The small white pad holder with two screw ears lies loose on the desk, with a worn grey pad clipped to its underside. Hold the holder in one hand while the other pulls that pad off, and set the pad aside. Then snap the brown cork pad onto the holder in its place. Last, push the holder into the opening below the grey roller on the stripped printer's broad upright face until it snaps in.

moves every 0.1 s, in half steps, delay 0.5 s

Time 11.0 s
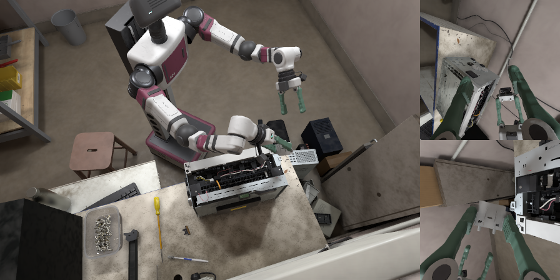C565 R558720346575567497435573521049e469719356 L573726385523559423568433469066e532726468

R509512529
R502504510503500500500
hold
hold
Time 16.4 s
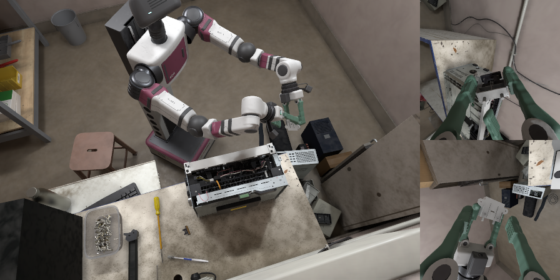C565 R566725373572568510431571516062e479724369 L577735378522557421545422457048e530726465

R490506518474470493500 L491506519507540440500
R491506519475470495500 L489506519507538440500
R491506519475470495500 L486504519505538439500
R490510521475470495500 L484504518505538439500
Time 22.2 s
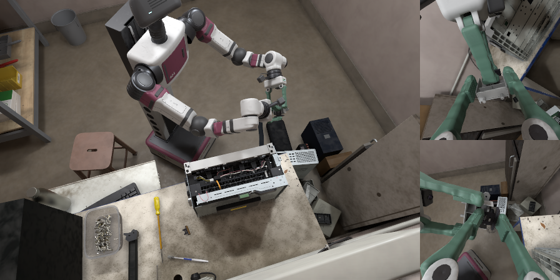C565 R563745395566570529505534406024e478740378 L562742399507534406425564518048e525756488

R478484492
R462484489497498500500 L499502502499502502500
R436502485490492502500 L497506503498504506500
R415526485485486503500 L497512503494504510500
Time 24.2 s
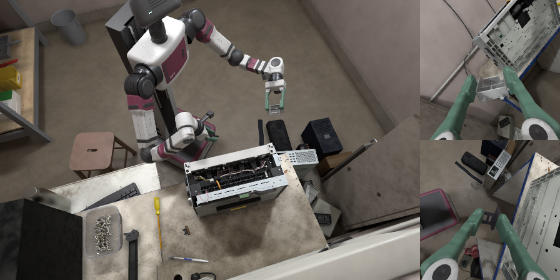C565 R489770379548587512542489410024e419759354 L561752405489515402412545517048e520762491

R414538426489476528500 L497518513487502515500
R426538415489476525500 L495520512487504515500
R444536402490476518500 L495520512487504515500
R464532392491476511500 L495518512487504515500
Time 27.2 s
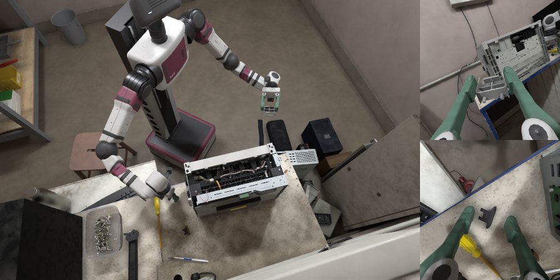C565 R441801318508600495588491452056e385737349 L558765414481479404402515516048e514767489

R504452483506522490500
R507450467511542481500
R509458453512558476500
R509474444512566474500
R510492440509568474500
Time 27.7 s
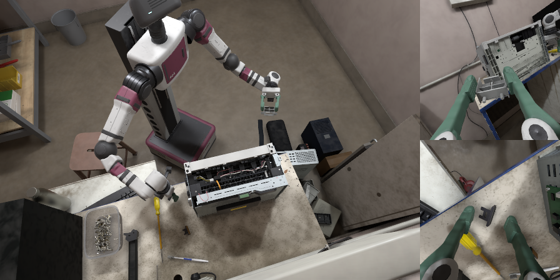C565 R441799318508600496587491452056e385735349 L558765414481479404402515516048e514767489

R511504438508568475500
R517506441508568475500
R521506442509568474500
R527508441509568474500
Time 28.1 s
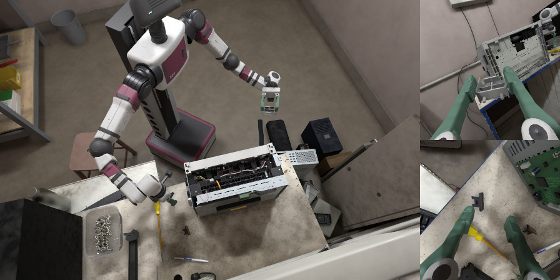C565 R442789312519598499568486428056e384727347 L558765414481479404402515516048e514767489

R532512441508568475500
R543516444507564477500
R553522451505560478500
R553522463503550481500
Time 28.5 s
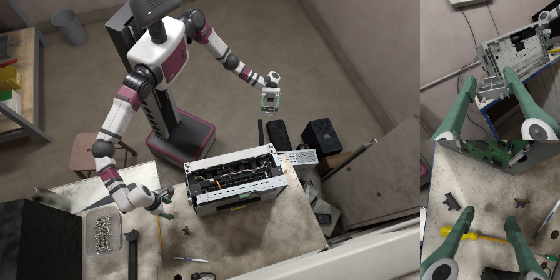C565 R445788298536593492519484403056e386730347 L558765414481479404402515516048e514767489

R544516477500534487500
R529508488501518493500
hold
hold
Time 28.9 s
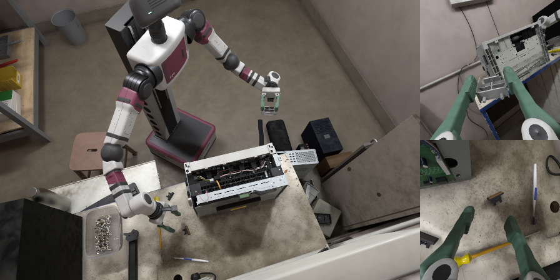C565 R452790285545586478467493406056e393737346 L558765414481479404402515516048e514767489

hold
R502500501
R503500500500500500462
R505508497
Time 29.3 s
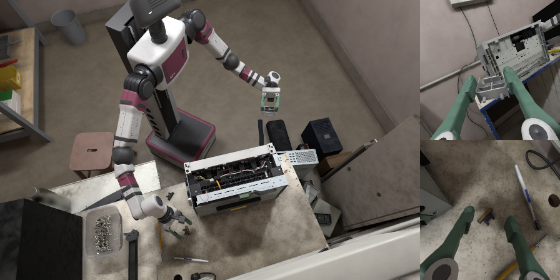C565 R461794279547582467442500418056e401742346 L558765414481479404402515516048e514767489

R507516492
R508518491
R509516492
R507514492
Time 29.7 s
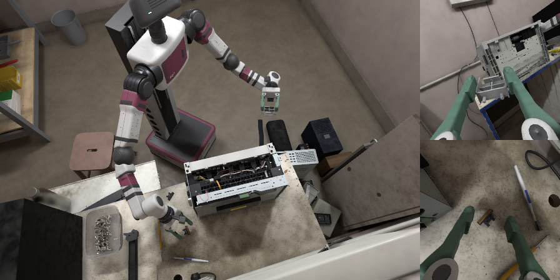C565 R461794279547582467442500418056e401743346 L558765414481479404402515516048e514767489

R505514494
R507512495
R507510495
R505510497
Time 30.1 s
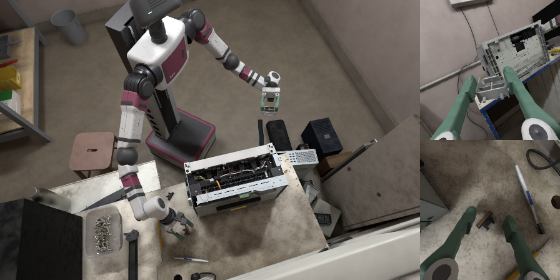C565 R463797278547582467442500418046e405744346 L558765414481479404402515516048e514767489

R505508497
hold
R500502500500498500500
R500500500
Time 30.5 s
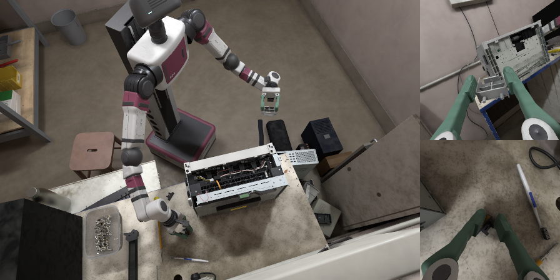C565 R464799277547582467442500418018e409745345 L558765414481479404402515516048e514767489

hold
R500500500500500500496
hold
hold
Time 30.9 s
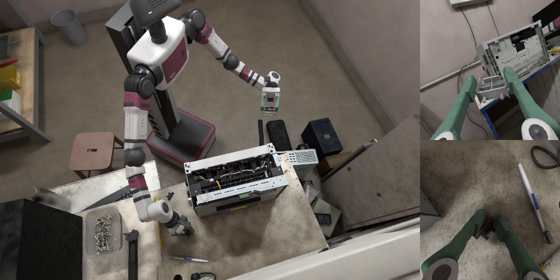C565 R465801276547582467442500418018e412746345 L558765414481479404402515516048e514767489

R499500502
R497500503500498500500
R496500505500496500500
R493498508500494500500
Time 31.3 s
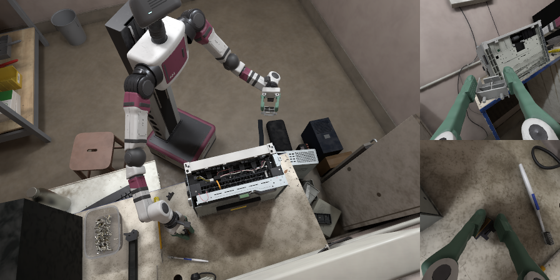C565 R465802276547582468443500418018e412746345 L558765414481479404402515516048e514767489

R490498512500492500500
R486500517498492499500
R482502521500490500500
R475502526500488500500
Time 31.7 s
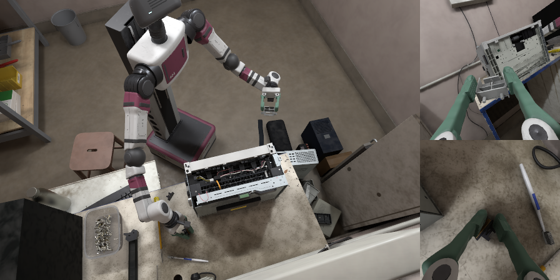C565 R465802276547582468444500417014e412746345 L558765414481479404402515516048e514767489

R468502531500490500500
R464504535502490501500
R463504537502490501500
R460504537502490501500
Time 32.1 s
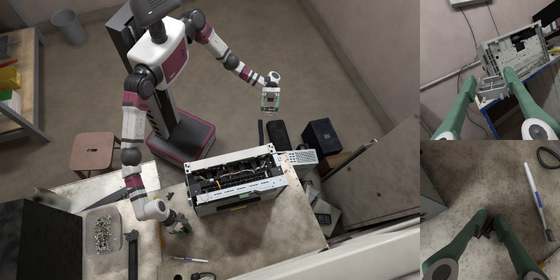C565 R463801279549582470449500414014e408746346 L558765414481479404402515516048e514767489

R464504535503490500500
R470502529501492498500
R476500522 L500500500
R485498514500498500500
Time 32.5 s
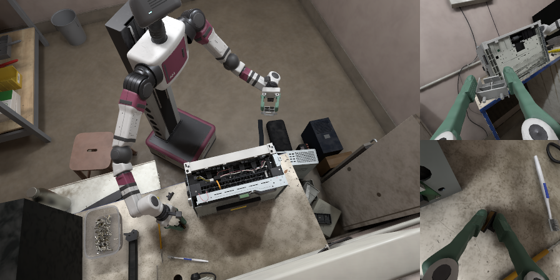C565 R456801286552582474456499410014e397746349 L558765414481479404402515516048e514767489

R493500508
hold
hold
R500500500
